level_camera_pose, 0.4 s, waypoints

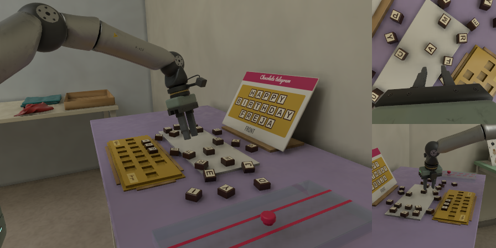R 3 256 787, 22 96 -19, -49 -6 -87, 36. Camera 322, -1 27 96, 100 4 0
R501564447522596481451494413036

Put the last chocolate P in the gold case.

R529564447527596502511499401036
